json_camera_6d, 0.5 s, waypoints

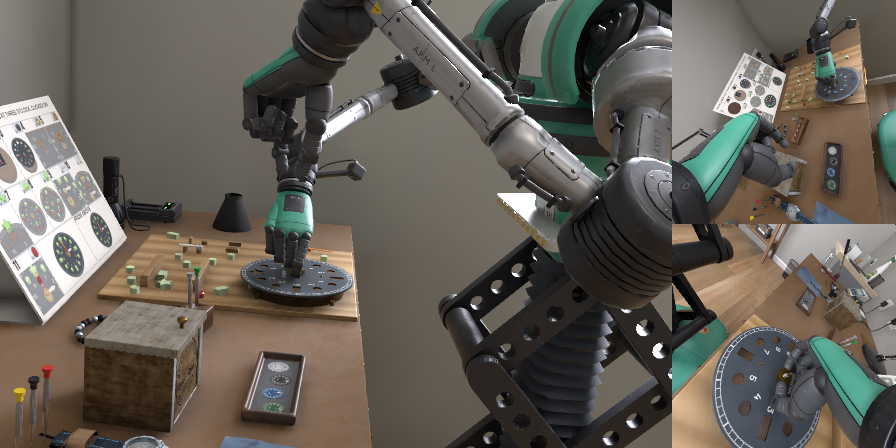R -67 86 1191, -11 96 26, 2 26 -96, 10, tips 18 29 106, 18 64 108, 7 44 64, -10 41 57, -22 41 52. L -48 -66 789, -10 96 26, 59 26 -76, 13, tips 15 -27 125, 15 -67 126, 7 -44 74, -10 -40 66, -22 -39 60. Base. Camera 1206, 10 -96 -26
{"right": {"position": [-0.067, 0.086, 1.191], "rotation": [0.994, 0.098, 0.049, 0.021, 0.264, -0.964], "gripper": 0.010, "thumb": [0.018, 0.029, 0.106], "index": [0.018, 0.064, 0.108], "middle": [0.007, 0.044, 0.064], "ring": [-0.010, 0.041, 0.057], "little": [-0.022, 0.041, 0.052]}, "left": {"position": [-0.048, -0.066, 0.789], "rotation": [0.803, -0.078, 0.590, 0.588, 0.265, -0.765], "gripper": 0.013, "thumb": [0.015, -0.027, 0.125], "index": [0.015, -0.067, 0.126], "middle": [0.007, -0.044, 0.074], "ring": [-0.010, -0.040, 0.066], "little": [-0.022, -0.039, 0.060]}, "base": [0.000, 0.000, 0.000]}

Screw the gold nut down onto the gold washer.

{"right": {"position": [-0.066, 0.087, 1.191], "rotation": [0.701, 0.246, -0.669, -0.706, 0.110, -0.700], "gripper": 0.000, "thumb": [0.018, 0.037, 0.103], "index": [0.020, 0.053, 0.104], "middle": [0.007, 0.044, 0.063], "ring": [-0.011, 0.042, 0.056], "little": [-0.022, 0.042, 0.051]}, "left": {"position": [-0.050, -0.066, 0.789], "rotation": [0.803, -0.078, 0.591, 0.588, 0.264, -0.765], "gripper": 0.012, "thumb": [0.016, -0.026, 0.124], "index": [0.015, -0.067, 0.126], "middle": [0.007, -0.044, 0.074], "ring": [-0.010, -0.039, 0.066], "little": [-0.021, -0.039, 0.059]}, "base": [0.000, 0.000, 0.001]}
